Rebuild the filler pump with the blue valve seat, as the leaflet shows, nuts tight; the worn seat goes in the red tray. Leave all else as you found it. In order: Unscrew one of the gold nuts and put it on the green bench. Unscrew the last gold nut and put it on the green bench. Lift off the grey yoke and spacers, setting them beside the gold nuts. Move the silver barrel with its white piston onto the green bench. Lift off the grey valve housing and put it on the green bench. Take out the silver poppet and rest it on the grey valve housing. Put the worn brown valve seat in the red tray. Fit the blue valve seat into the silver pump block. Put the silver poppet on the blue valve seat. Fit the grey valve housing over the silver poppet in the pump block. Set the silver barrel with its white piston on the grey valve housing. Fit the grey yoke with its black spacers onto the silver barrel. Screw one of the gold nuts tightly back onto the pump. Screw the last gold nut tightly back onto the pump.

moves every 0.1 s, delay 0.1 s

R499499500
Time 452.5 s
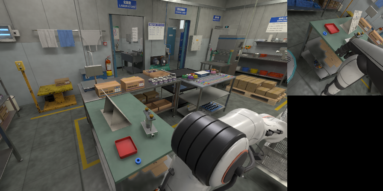C527 R584644356501600500423501563136t521485675i530648677m506649678r482650673l460647646e527548291 E449526

E492504
E470513
E439527
E407541
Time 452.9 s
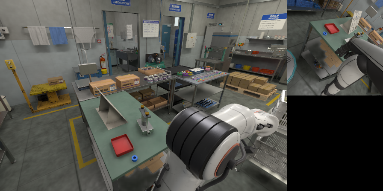C529 R570642365501600500416501555136t521485675i530648677m506649678r482650673l460647646e520547294 E443528

E379553
E360562
E352565
E356563
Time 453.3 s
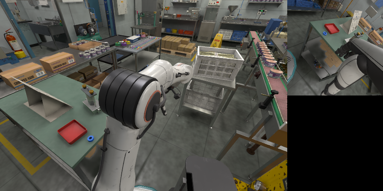C541 R498638383501600500401501510136t521485675i530648677m506649678r482650673l460647646e487542297 E416540

E371557
E396546
E430531
hold
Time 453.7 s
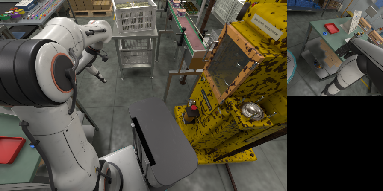C556 R414632361500600500411501455136t521485675i530648677m506649678r482650673l460647646e451537282 E383555

hold
hold
hold
hold
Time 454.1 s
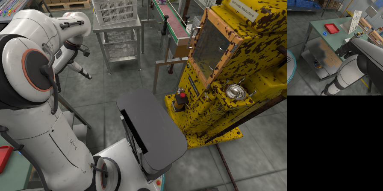C557 R407632356500600500413501450136t521485675i530648677m506649678r482650673l460647646e448536280 E380556

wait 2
B499499500
B498495501
B496489502
B493482504
B491477505
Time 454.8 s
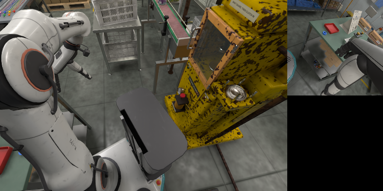C557 R407632356500600501413501450136t521485675i530648677m506649678r482650673l460647646e448536280 E380556

B489472506
B487467507
B485461508
B483456509
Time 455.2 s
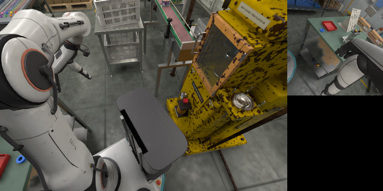C557 R407632356500600501413501450136t521485675i530648677m506649678r482650673l460647646e448536280 E380556

B481452510
B480448511
B479444512
B477441513
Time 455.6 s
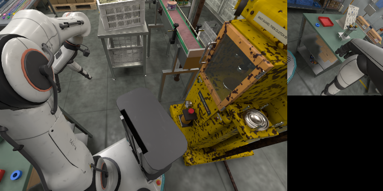C557 R407632356500600501413501450136t521485675i530648677m506649678r482650673l460647646e448536280 E380556

B476438513
B476436514
B475434514
B474432514
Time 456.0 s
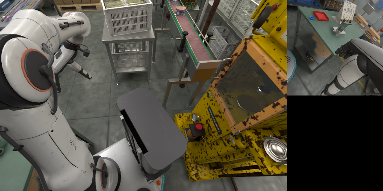C557 R407632356500600501413501450136t521484675i530648677m506649678r482650673l460647646e448536280 E380556

B473431514
B474432515
B474431515
B474432514
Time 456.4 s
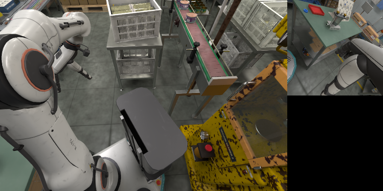C557 R407632356500600500413501450136t521484675i530648677m506649678r482650673l460647646e448536280 E380556

B474433514
R500500499 B475436514
B476437514
B477439513
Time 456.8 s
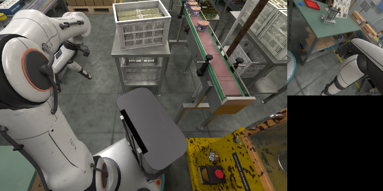C557 R407632356500600500413501450136t521484675i530648677m506649678r482650673l460647646e448536280 E380556

B478442512
B479446511
B481450511
B482454510
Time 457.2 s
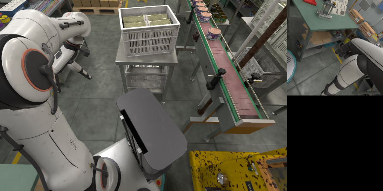C557 R407632356500600500413501450136t521484675i530648677m506649678r482650673l460647646e448536282 E380556

B484460509
B486464508
B488469506
B490474505
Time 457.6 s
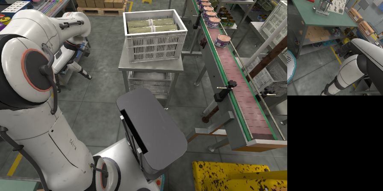C557 R407632356500600500413500450136t521484675i530648677m506649678r482650673l460647646e448536279 E380556

B492480504
B494486503
B497492502
B499496502
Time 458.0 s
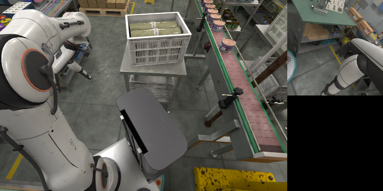C557 R407632356500600500413501450136t521484675i530648677m506649678r482650673l460647646e448536279 E380556

B500493504
B500484510
B500472517
B499462523
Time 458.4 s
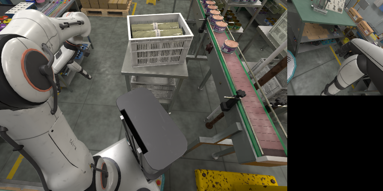C557 R407631356500600501413500450136t521484675i530648677m506649678r482650673l460647646e448536280 E380556

B499454528
B500447533
B501441537
B501436540
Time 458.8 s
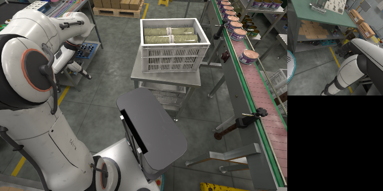C557 R407632356500600501413500450136t521484675i530648677m506649678r482650673l460647646e448536280 E380556

B501433542
B501433542
B501433542
B501435540
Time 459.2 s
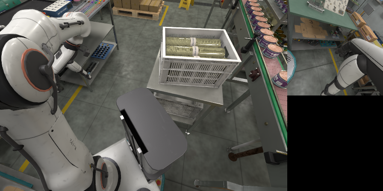C557 R407632356500600500413501450136t521484675i530648677m506649678r482650673l460647646e448536280 E380556

B500440538
B500446535
B500453530
B500460525
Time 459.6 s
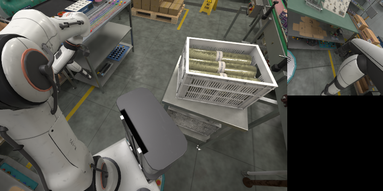C557 R407632356501600500413501450136t521484675i530648677m506649678r482650673l460647646e447536281 E380556

B500469519
B500480513
B500491506
hold
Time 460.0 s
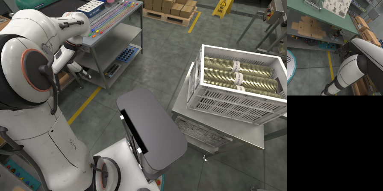C557 R408632355501600500413501450136t521484675i530648677m506649678r482650673l460647646e448536279 E380556

hold
hold
hold
E503499
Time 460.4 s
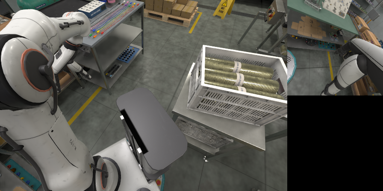C557 R407632356500600500413501450136t521484675i530648677m506649678r482650673l460647646e448536280 E380556

E516498
E539495
E567491
E596487
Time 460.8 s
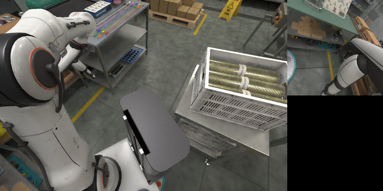C557 R415632361500600500411501455136t521484675i530648677m506649678r482650673l460647646e451536283 E383556

E622484
E643482
E658480
E667478
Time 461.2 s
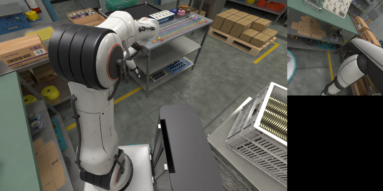C553 R498633385501600500400501510136t521484675i530648677m506649678r482650673l460647646e486538299 E415551

E669478
E665479
E653480
E635482
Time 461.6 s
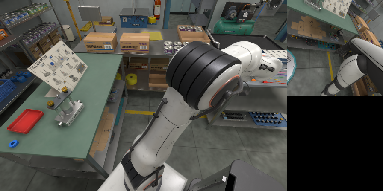C548 R590635354501600500426501567136t521484675i530648677m506649678r482650673l460647646e530539292 E452547

E611485
E583489
E552494
hold
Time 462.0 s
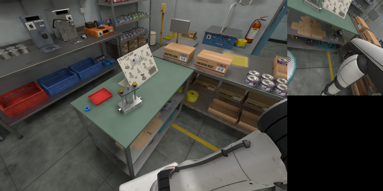C544 R641637290500600500470501595136t521484675i530648677m506649678r482650673l460647646e558541267 E482543

hold
hold
hold
hold
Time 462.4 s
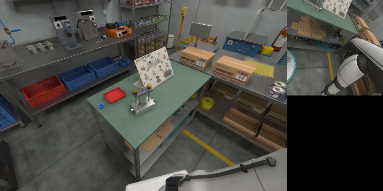C543 R646637277500600499479501598136t521484675i530648677m506649678r482650673l460647646e561541261 E487542

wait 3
Ri501500500m501500500r500482502l500495503
Ri503500500m502500500r500445491l503462510
Ri503500500m503500500r502414454l509421491
Rr504430429l510417449
Rr502470438l505451434
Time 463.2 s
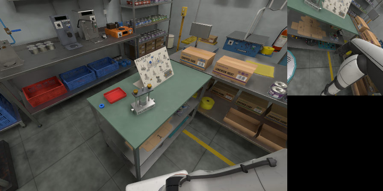C543 R646637277500600499479501598136t521485675i532648677m508649678r483589660l464603655e561541261 E487542

Ri501500500r501495471l501490455
Rl499503482
R498499501t500501500i500497501m500499500r501499494l501502493
R492499507t500506502i500491501m500493500
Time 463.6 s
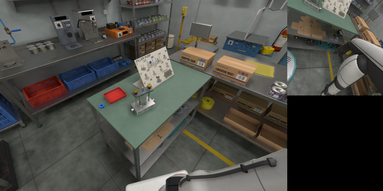C543 R646637277500600500479501598136t521484675i534648677m509649678r485557599l469556588e561541261 E487542

R484498516500499500500t500511501i500486501m500488500
R475497527500498500500t500515501i500488500m500488500
R468496535500497500500t500512500i500490500m500488500
R464496538500497500500t500510500i500489500m500488500
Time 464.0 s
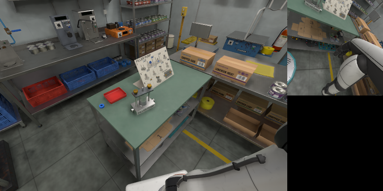C543 R640636283500600500477501597119t522496677i533634678m509638678r486557594l470556585e555539263 E487542

R463495539500498500500t500512500i500489500m500488500
R464496538500498500500t500512500i500490500m500488500
R464496539501497501500t500511500i500489500m500488500
R464496539501497501500t500510500i500489500m500488500
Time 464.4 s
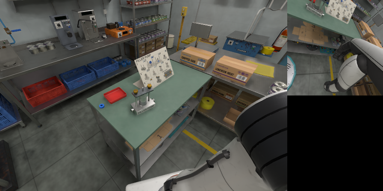C543 R625635299501600498474502596090t522511677i533621678m509623678r486557594l470556585e541536266 E487542

R464495539501498501500t500509500i500489500m500488500
R464496539502498500500t500509500i500488500m500488500
R464496539502497500500t500509500i500489500m500488500
R464496538t500510500i500494500m500495500
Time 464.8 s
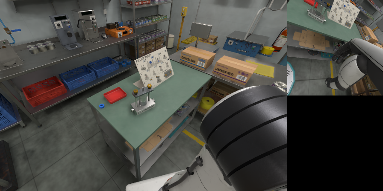C543 R608633319501600498470502595060t521524677i533604678m509605678r486557594l470556585e527535265 E487542

R464496539501498501500t500500499
R464496539501497501500t501513497i499492498m500492498r500501498l500500498
R464496539502497501500t500502500i500499500m500498500r500501500l500499500
R464496538502498501500t500503501
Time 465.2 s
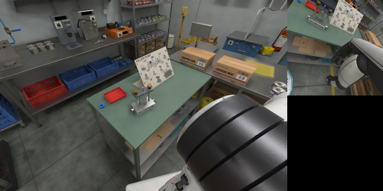C543 R595632333501600498466502594048t522530676i533598678m509600678r486557594l470556584e523536262 E487542

R464496538502498501500t500504500i500499500m500498500r499500500l501500500
R464495539502497500500t500501500i500501500m500501500r499500500l500501500
R465496540502497500500
R465496539502498501500
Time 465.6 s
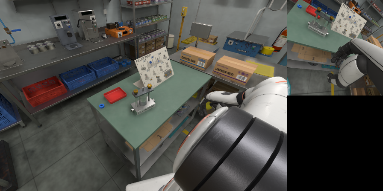C543 R580631350501600498463502593039t522537676i533597678m509597677r486557593l470555584e522536258 E487542

R465496539502498501500l501500500
R464496539502497501500
R465496539
R465496539502498500500
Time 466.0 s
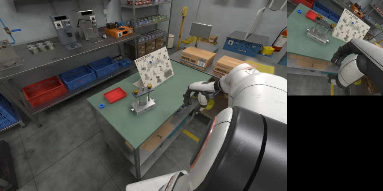C543 R565629367501600498459502591043t522535676i533599678m509599678r485557594l470556585e526536259 E487542

R464496539502497500500
R464496539501497501500
R465496539501498501500
R465496539502498501500
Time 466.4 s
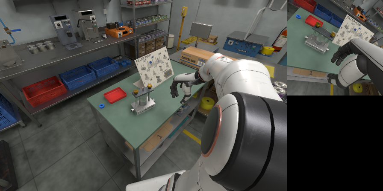C543 R549628384501600498456502590043t522534676i533599678m509599678r485557594l470556584e530535266 E487542

R465496538502498501500
R465496539502498501500
R465497539502497501500
R465496539502497501500
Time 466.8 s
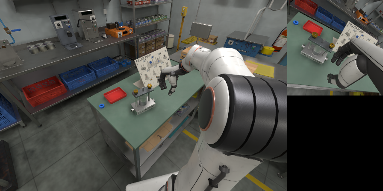C543 R532626403501600498452502588043t522534676i533599678m509599678r485557594l470556584e533537281 E487542

R466496538502498501500
R465496539502498501500
R465497538501498500500
R471497533501498500500
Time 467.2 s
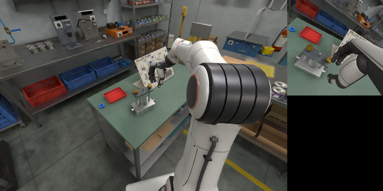C543 R517625419501600499449501586043t522534676i533599678m509599678r485557594l470556584e532541295 E487542

R478497526502498501500
R487498515
hold
hold
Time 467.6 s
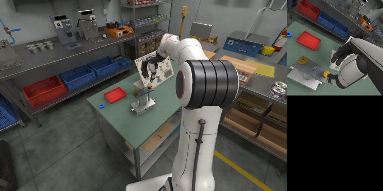C543 R509624428501600499447501585043t522534676i533599678m509599678r485557594l470556584e531543302 E487542

hold
R501499500
hold
R499501498t500503500i500496500m500496500
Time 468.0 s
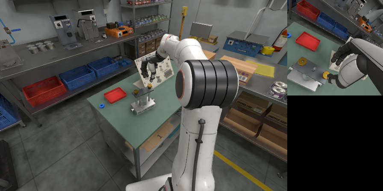C543 R509624429500600500447500585043t522534676i533599678m509599678r485557594l470556584e531543302 E487542

R497509492t500504500i500495500m500495500
R494516488i500495500
R494522486t499503500m500497500
R494525487t500505499i500497499m500497499
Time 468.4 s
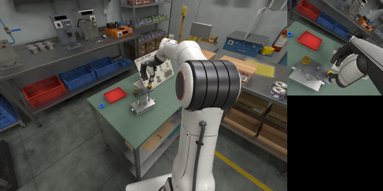C543 R507630425500600500447500585034t522539676i533593678m509594678r485557594l470556584e530542299 E487542

R496523491t500498500i500499500m501500500
R499518497t500502500i500498500m500499500
R504509508t501514497i499493498m500493498r500500497l500500497
R511502518t500499500i500501500m500500501r501500500l500500499
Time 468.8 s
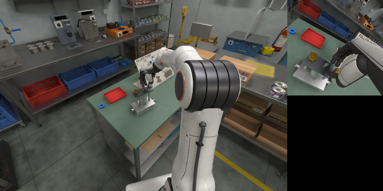C543 R506638424500600500447500585031t522540676i533591678m509593677r485557593l470556584e530542300 E487542

R520499521t500497501r500500501l500500501
R527499518t495496501m500504501r500500502
R528500509t490504500
R519499497t494507499
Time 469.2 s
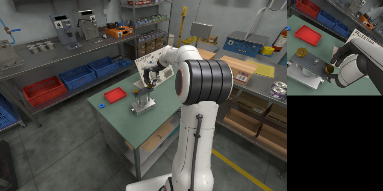C543 R514638431500600500447500585035t522537677i533593678m509593678r486557594l469556585e532545306 E487542

R505498483t499503500
R492498477t501501500
R480499477t502500500
R474500480i500491499
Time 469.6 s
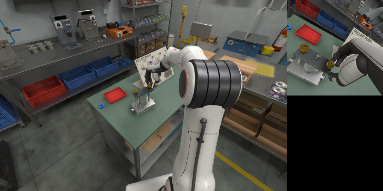C543 R515638425500600501447499585035t520541677i534601679m509593678r486557594l469556585e532543302 E487542

R475500489i500489498
R482501500i500496499m501491498
R495500513i500501500m500491498
R509499520m500498500
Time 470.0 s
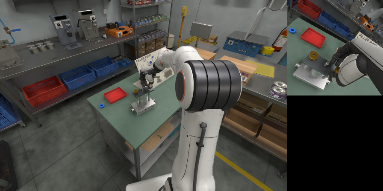C543 R506638424500600500447500585030t521540677i534591677m509593678r486557594l469556585e530542299 E487542

R520499520
R526499516m500502500
R526499508t494507498m500501500
R518499497t497508498
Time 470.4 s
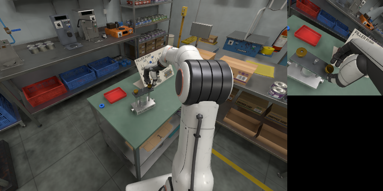C543 R515638431500600500447500585032t521539677i533592678m509592678r486557594l469556585e532546307 E487542

R505498484t500502500
R492498477
R479499477t501499501
R474501480i500491498
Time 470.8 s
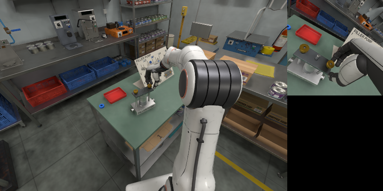C543 R515638425500600501447499585035t521541677i534602680m509592678r486557594l469556585e532543301 E487542

R475501489i499490498
R482501499m500491498
R495500512i500500501m500492498
R508499520i500502501m500498500
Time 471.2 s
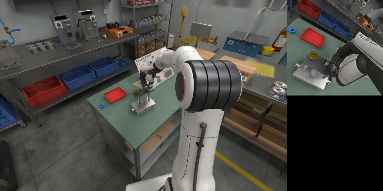C543 R506638425500600500447500585029t521541677i533591678m509592678r486557594l469556585e530543301 E487542

R520499521m500501500
R527499517
R527499509t494507498
R517499496t497507498
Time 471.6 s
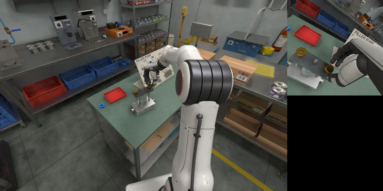C543 R514638431500600500447500585033t522538677i533593679m509592678r486557594l469556585e532545306 E487542

R504498483t499501499
R492498477t500499500
R480499477
R474500480i500491498
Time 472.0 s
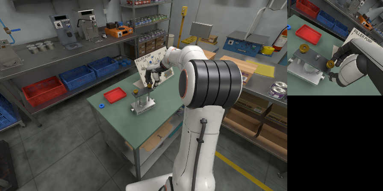C543 R515638425500600501447499585035t520541676i534602680m509593678r486557594l469556585e532543301 E487542

R475500489i500489497
R482501499i500496499m501491498
R495501513t501500500i500501500m500492498
R508500521m500498499
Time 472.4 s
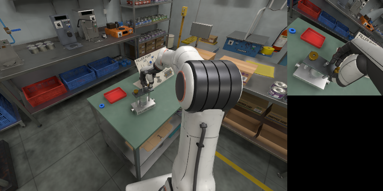C543 R506638425500600500447500585030t521540676i534591678m509592678r486557594l469556585e530543301 E487542

R520499521
R527498516m500501500
R526499508t493508499
R517499496t496508499
